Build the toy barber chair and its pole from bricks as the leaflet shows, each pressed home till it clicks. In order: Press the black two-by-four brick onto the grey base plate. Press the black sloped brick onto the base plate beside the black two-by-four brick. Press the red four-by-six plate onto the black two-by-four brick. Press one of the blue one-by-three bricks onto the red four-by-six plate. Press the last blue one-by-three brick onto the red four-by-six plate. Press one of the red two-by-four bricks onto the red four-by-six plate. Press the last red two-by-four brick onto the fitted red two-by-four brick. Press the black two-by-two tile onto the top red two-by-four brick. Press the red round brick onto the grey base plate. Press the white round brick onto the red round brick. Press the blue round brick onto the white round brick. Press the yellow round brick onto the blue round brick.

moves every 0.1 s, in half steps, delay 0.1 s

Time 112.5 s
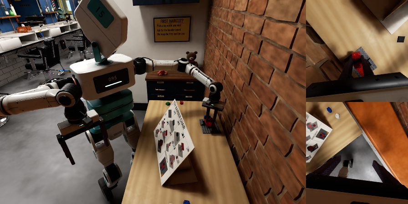C532 R432627361500600500421500439128e358571365 L592682468500600500415500552030e550599529

L521490540502464499500
L523494539500464500500
L523498539500466500500
L524504541500466500500
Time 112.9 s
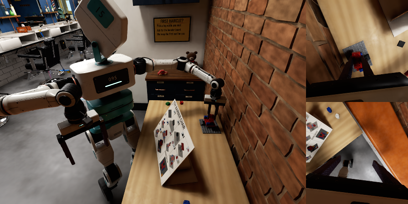C532 R432627361500600500421500439128e358571365 L596680477500600500404500527030e549598533

L523510539500470500500
L519522530500480500500
L513530517
L506524507
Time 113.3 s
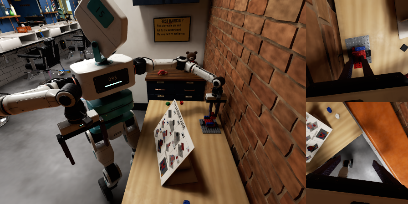C532 R432627361500600500421500439128e358571365 L601682485500600500400500506030e548598536

L501514502
hold
L500502500
hold
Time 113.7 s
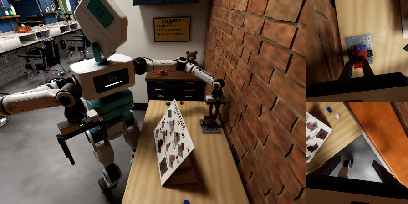C532 R432627361500600500421500439128e358571365 L602686486500600500400500506030e548599535

L500500500
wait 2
L499506498488498501500
L499510496480498501500
L499512498484500500500
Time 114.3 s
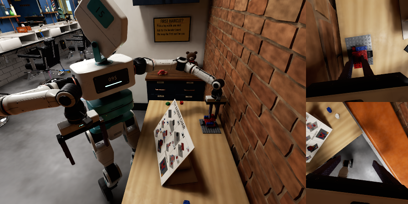C532 R432627361500600500421500439128e358571365 L602687486499600495400500505030e548599536

L499510498
L501508502502500499500
L502504506506500500500
L501506504510500499500
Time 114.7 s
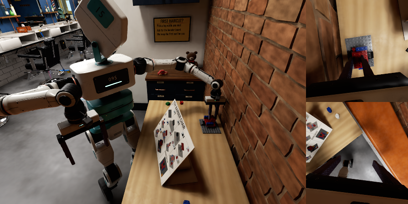C532 R432627361500600500421500439128e358571365 L602689486499600491400500505030e547599538

L501510502514500498500
L500514500512500499500e510500475
L499516498508500500500
L499512498
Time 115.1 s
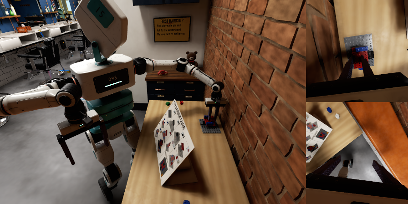C532 R432627361500600500421500439128e358571365 L602691486500600499400500505030e548600534

L498508501
L501504502
L501502504
L502502499
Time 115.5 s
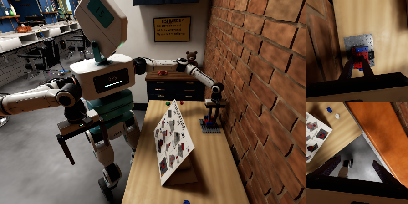C532 R432627361500600500421500439128e358571365 L602693486500600500400500505030e548600533

L503502495
L499502496
L494502502
L495510504
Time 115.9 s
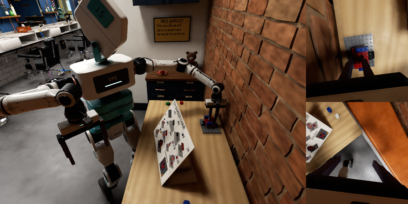C532 R432627361500600500421500439128e358571365 L602693486500600500400500505030e549601533

L501518502
L502526501
L502530501
L502528501
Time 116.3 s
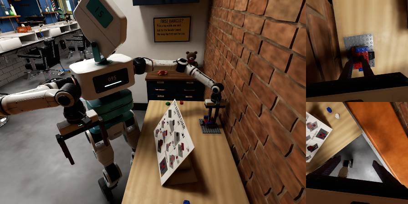C532 R432627361500600500421500439128e358571365 L601694486500600500400500505030e548601532

hold
hold
L500512500
L500502500500500500514
L500500500
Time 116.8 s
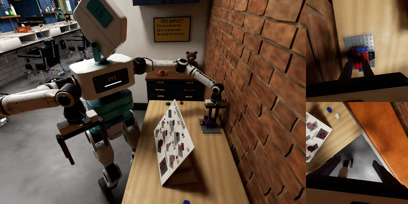C532 R432627361500600500421500439128e358571365 L602694486500600500400500505030e548601532

hold
hold
hold
hold
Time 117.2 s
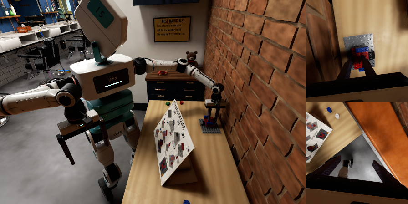C532 R432627361500600500421500439128e358571365 L602694486500600500400500505044e548601533

hold
hold
L495480504
L486460510500502500514
L467456530500508500500
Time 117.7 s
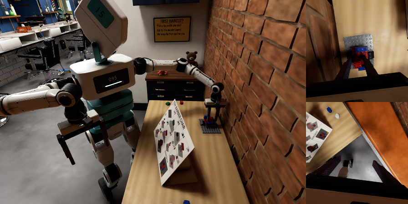C532 R432627361500600500421500439128e358571365 L601691487500600500400500506044e548600534

L448466545500518500500
L435480557500528500500
L426492562501536502500
L424500562501538502500
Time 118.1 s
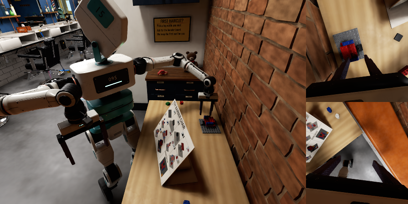C532 R432627361500600500421500439128e358571365 L589685497501600500402501522058e542595549

L424504562501538502500
L424506562499538502500
L426506562499538502500e444474561
L426506562501538502500
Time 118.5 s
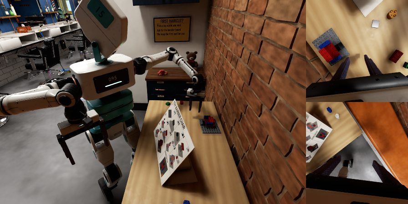C532 R432627361500600500421500439128e358571365 L572685511501600500413501549058e532588564

L425506560501538502500
L422506563501538502500
L424504562501538502500
L424506562501538502500e435466535
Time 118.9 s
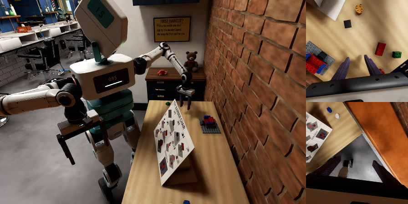C532 R432627361500600500421500439128e358571365 L555686524500600500431500572058e518581575

L425510560500538500500e435468528
L427518559500534500500e438468523
L432524556501528502500e450472516
L452532538501516502500
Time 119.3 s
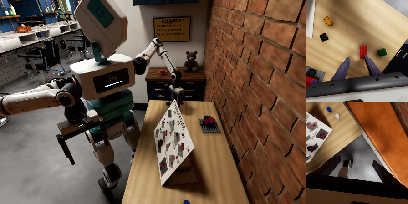C532 R432627361500600500421500439128e358571365 L539689537500600500453500588058e504574581

L474534520500506500500
L492526508
L499514502
L500506500
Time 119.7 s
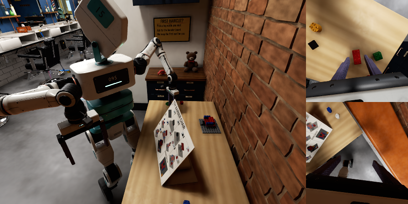C532 R432627361500600500421500439128e358571365 L534695541500600500457500590058e502573582

hold
L502502499
hold
L500500500
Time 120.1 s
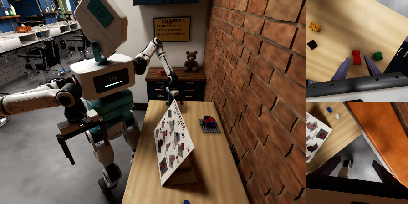C532 R432627361500600500421500439128e358571365 L534696541500600500457500590058e503573581

hold
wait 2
L502512499
L502524499
L502526499500502500500
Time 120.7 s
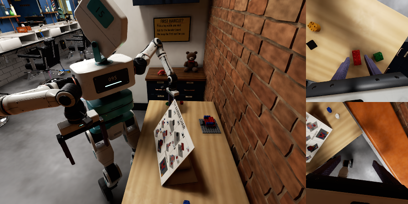C532 R432627361500600500421500439128e358571365 L534698541500600500457500590058e504574581

L500520500
L500512500
hold
hold
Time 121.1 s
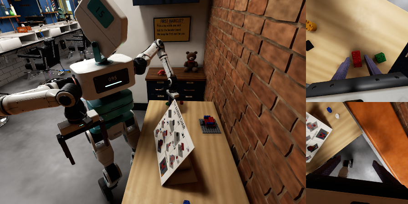C532 R432627361500600500421500439128e358571365 L534702541500600500458500591058e507576580

hold
L500500500500500500460
L500500500500500500460
L500500500500500500460
hold
L500500500500500500460
L500500500500500500469
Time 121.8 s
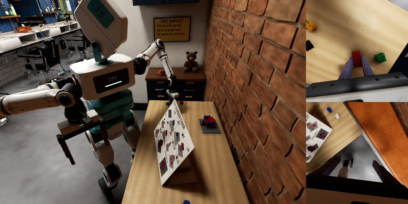C532 R432627361500600500421500439128e358571365 L534702541500600500458500591031e507576580

hold
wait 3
L505480496e488498503
L515462488500498500500e481494507
L537456469500490500500
